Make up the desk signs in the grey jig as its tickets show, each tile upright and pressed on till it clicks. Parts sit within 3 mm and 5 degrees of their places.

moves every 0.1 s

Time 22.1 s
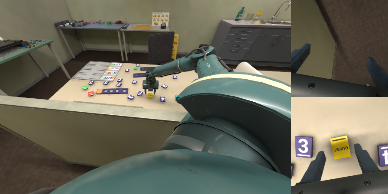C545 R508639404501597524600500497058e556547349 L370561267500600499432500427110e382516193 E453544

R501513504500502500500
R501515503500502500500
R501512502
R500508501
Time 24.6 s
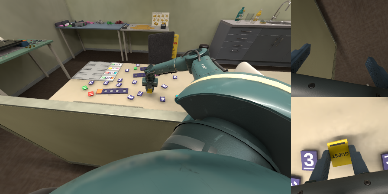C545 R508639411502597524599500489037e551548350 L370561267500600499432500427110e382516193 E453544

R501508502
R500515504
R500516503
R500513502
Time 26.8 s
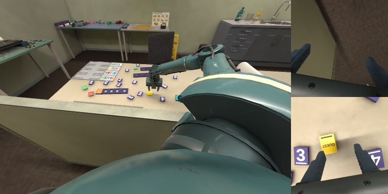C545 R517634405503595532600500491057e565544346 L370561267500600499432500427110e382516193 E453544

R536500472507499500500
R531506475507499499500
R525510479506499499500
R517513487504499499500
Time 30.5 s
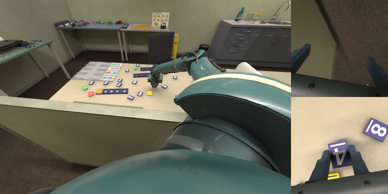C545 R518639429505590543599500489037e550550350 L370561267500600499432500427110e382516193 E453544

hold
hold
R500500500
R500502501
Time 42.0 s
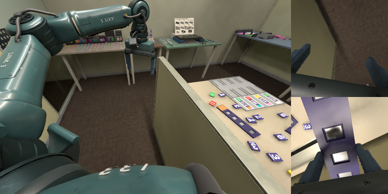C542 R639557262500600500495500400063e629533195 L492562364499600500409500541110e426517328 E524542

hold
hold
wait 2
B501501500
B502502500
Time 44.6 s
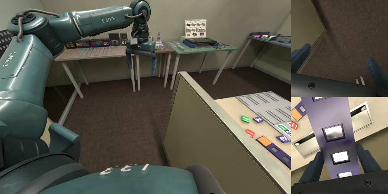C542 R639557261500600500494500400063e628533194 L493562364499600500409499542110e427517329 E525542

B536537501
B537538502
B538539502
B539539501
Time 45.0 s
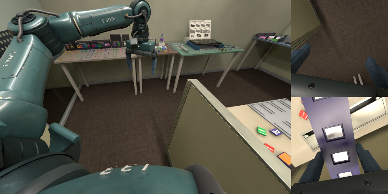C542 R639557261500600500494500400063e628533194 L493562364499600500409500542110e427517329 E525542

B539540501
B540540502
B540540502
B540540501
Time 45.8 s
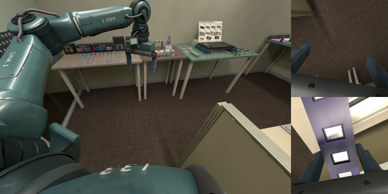C542 R639557261500600500494500400063e630533191 L493562364499600500409500542110e428517326 E525542

B539539501
B538539502
B537538502
B537538501
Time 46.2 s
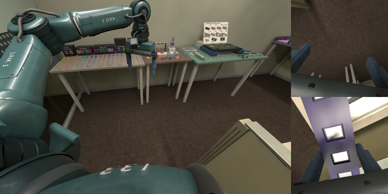C542 R639557261500600500494500400063e630533191 L493562364500600500409500542110e428517326 E525542

B536537501
B535536501
B534534502
B533533502
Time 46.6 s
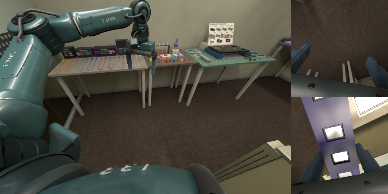C542 R639557261500600500494500400063e629533194 L493562364499600500409500542110e427517329 E525542

B532532501
B531531501
B529530501
B528528501
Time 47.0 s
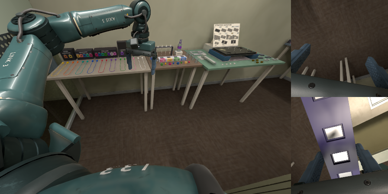C542 R639557261500600500494500400063e629533192 L493562364499600500409500542110e428517327 E525542

B526527501
B524525501
B522523501
B521521501
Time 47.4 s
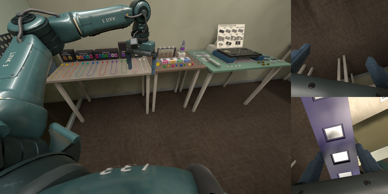C542 R639557261500600500494500400063e629533192 L493562364499600500409500542110e428517327 E525542

B520519501
B518518500
B515516500
B513514500
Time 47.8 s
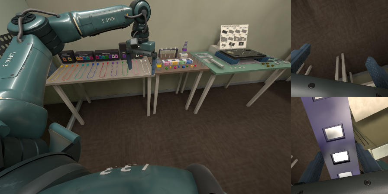C542 R639557261500600500494500400063e628533194 L493562364499600500409500542110e427517329 E525542

B511511501
B509509501
B507507500
B506506500
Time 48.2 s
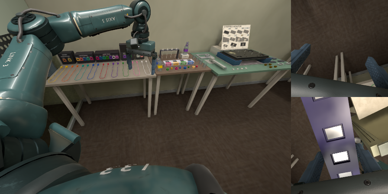C542 R639557261500600500494500400063e629533194 L493562364499600500409500542110e427517328 E525542

hold
B502501500
B504501497
B511503491
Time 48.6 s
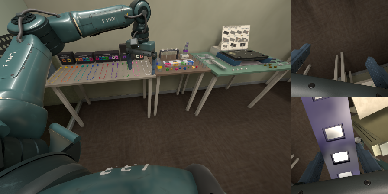C542 R639557261500600500494500400063e628533194 L493562364499600500409500542110e427517329 E525542

B519504485
B527505480
B534507475
B540508470
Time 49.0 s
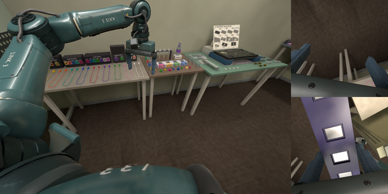C542 R639557261500600500494500400063e628533194 L493562364499600500409500542110e425517326 E525542

B546509465
B551510461
B556510457
B561511453
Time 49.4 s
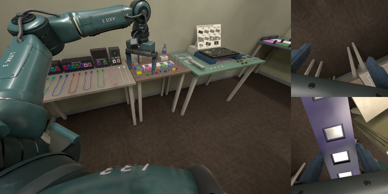C542 R639557261500600500494500400063e628533193 L493562364500600500409500542110e425517324 E525542

B564511451
B567512449
B569512448
B570512446
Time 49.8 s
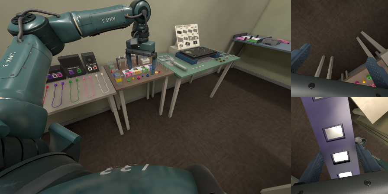C542 R639557261500600500494500400063e628533193 L493562364499600500409500542110e424517324 E525542

B570512446
B570512447
B569512448
B566512449
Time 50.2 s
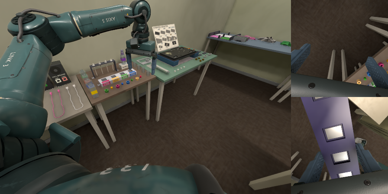C542 R639557261500600500494500400063e628533193 L493562364499600500409500542110e425517324 E525542

B563511451
B560511454
B555510458
B550509462
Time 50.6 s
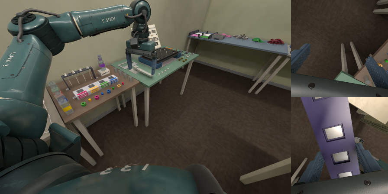C542 R639557261500600500494500400063e628533193 L493562363499600500409500542110e425517325 E525542

B544508466
B538508471
B531507476
B525505481
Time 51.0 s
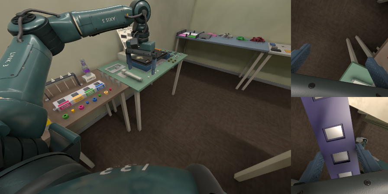C542 R639557261500600500494500400063e628533193 L493562364499600500409500542110e426517327 E525542

B517503487
B510502493
hold
B504500499
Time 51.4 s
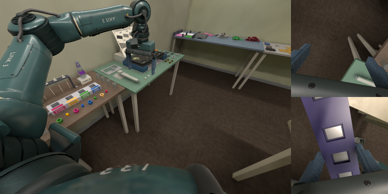C542 R639557261500600500494500400063e628533194 L493562364499600500409500542110e427517329 E525542

B509500498
B515500497
B521499496
B527499495
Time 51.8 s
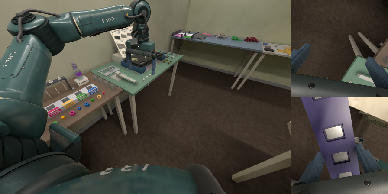C542 R639557261500600500494500400063e629533194 L493562364500600500409500542110e427517329 E525542

B532498494
B536498493
B541498492
B545498491
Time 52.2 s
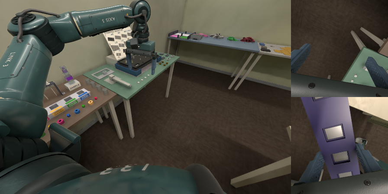C542 R639557261500600500494500400063e628533192 L493562364500600500409500542110e426517327 E525542

B549498490
B553498490
B558497489
B561497488
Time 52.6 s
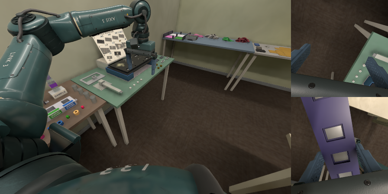C542 R639557261500600500494500400063e629533194 L493562364500600500409500542110e427517329 E525542

B564497488
B566497487
B568496487
B570496486
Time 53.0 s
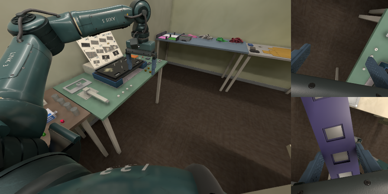C542 R639557261500600500494500400063e629533194 L493562364499600500409500542110e427517329 E525542

B572496486
B573496486
B574496486
B574496486
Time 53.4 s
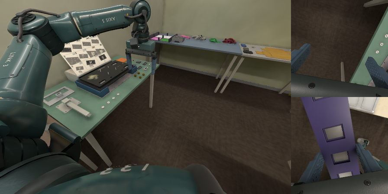C542 R639557261500600500494500400063e627533191 L493562364499600500409500542110e425517325 E525542

B574497486
B573497486
B572496486
B571496486
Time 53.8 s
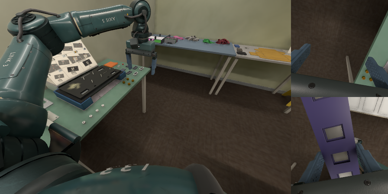C542 R639557261500600500494500400063e627533191 L493562364499600500409500542110e425517325 E525542

B569496486
B567497487
B564497488
B561497488
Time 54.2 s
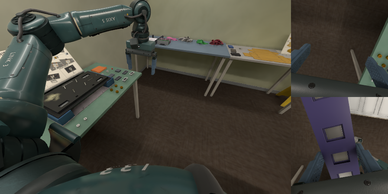C542 R639557261500600500494500400063e627533191 L493562364499600500409500542110e425517325 E525542

B558497489
B554497489
B550497490
B546498491
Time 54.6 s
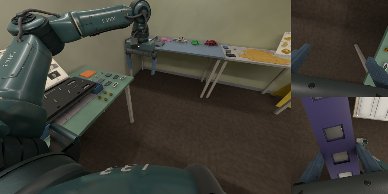C542 R639557261500600500494500400063e627533192 L493562364499600500409500542110e426517326 E525542

B541498492
B537499493
B532499494
B527499495
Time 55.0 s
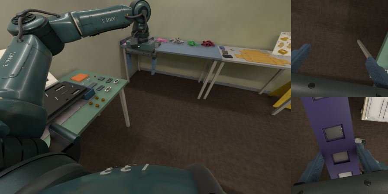C542 R639557261500600500494500400063e628533193 L493562364499600500409500542110e426517327 E525542

B521499496
B516499497
B510499498
B505500499
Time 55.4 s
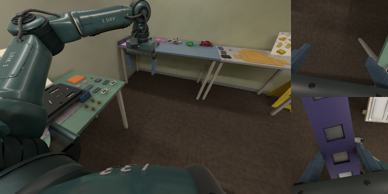C542 R639557261500600500494500400063e628533194 L493562364499600500409500542110e427517328 E525542

B503501498
B506501493
B511501487
B517502481
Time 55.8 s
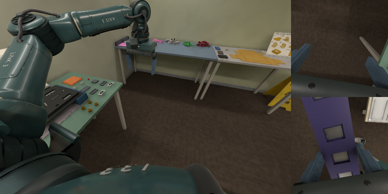C542 R639557261500600500494500400063e628533194 L493562364500600500409500542110e426517328 E525542

B523503475
B528503469
B533503463
B537504458
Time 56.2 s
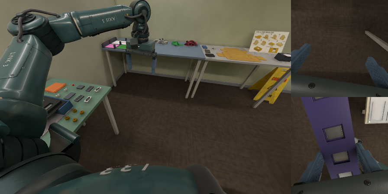C542 R639557261500600500494500400063e628533194 L493562364499600500409500542110e425517326 E525542

B542505453
B547505448
B551504443
B554504438
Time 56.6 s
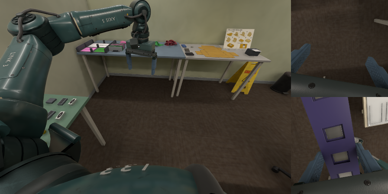C542 R639557261500600500494500400063e628533194 L493562364499600500409500542110e424517324 E525542

B558505434
B561505431
B564505428
B567505425
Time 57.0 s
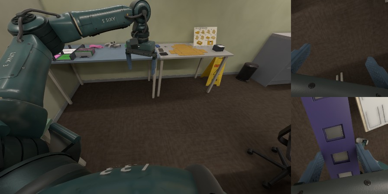C542 R639557261500600500494500400063e629533194 L493562364500600500409500542110e428517329 E525542

B569505423
B571505421
B572505419
B573505417
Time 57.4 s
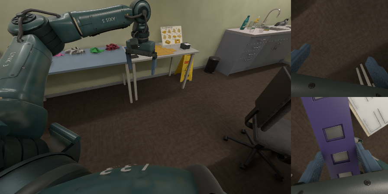C542 R639557261500600500494500400063e628533194 L493562364499600500409500542110e423517323 E525542

B573505417
B574505417
B574504417
B573504418
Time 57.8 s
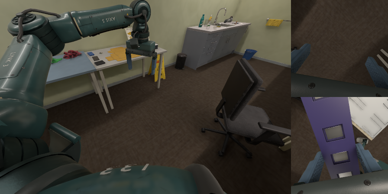C542 R639557261500600500494500400063e628533194 L493562364499600500409500542110e423517323 E525542

B572505419
B570505421
B569505423
B566505425
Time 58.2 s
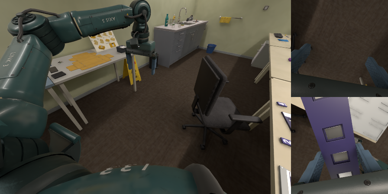C542 R639557261500600500494500400063e629533194 L493562364499600500409500542110e427517329 E525542

B564505428
B561505431
B558505435
B554505439
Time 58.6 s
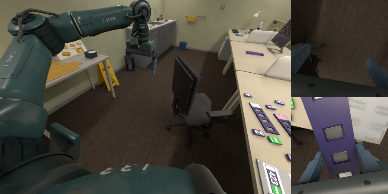C542 R639557261500600500494500400063e628533194 L493562364499600500409500542110e427517329 E525542

B550504444
B545504448
B541504453
B536504459
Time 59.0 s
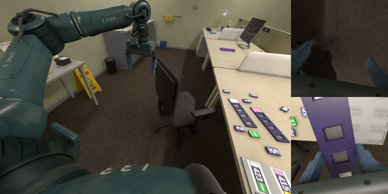C542 R639557261500600500494500400063e628533194 L493562364499600500409499542110e425517326 E525542

B532504464
B527503470
B522503476
B516502482
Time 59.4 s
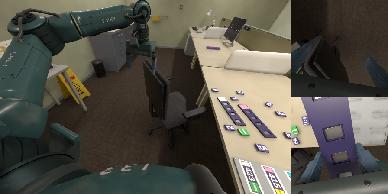C542 R639557261500600500494500400063e628533194 L493562364499600500409499542110e426517327 E525542

B511501487
B505501493
hold
hold
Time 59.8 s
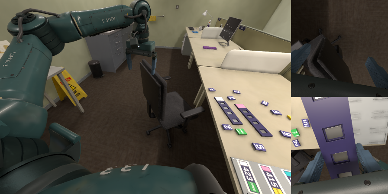C542 R639557261500600500494500400063e628533194 L493562364499600500409499542110e427517329 E525542

hold
hold
hold
hold
E504501
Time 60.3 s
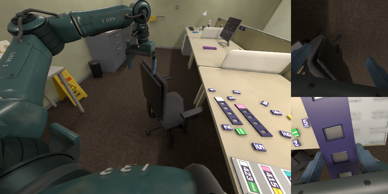C542 R639557261500600500494500400063e628533194 L493562364499600500409500542110e427517329 E525542

E520509
E545520
E564528
E564528
